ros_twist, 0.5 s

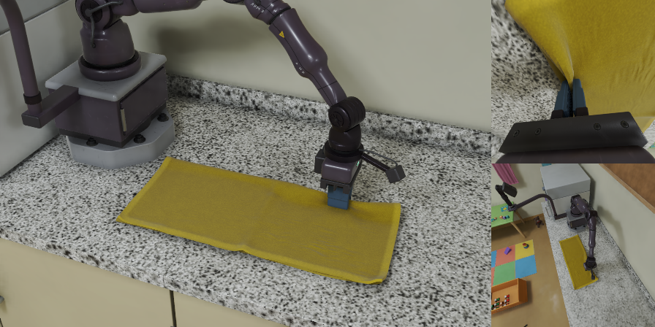R 525 -75 32, 0 0 -100, 0 -100 0, 5. Camera 736 -1014 750, -33 76 -56, 92 39 -1

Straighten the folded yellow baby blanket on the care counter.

twist: {linear: {x: 0.000, y: 0.015, z: 0.043}, angular: {x: 0.00, y: 0.00, z: 0.00}}
gripper: {position: 0.000}
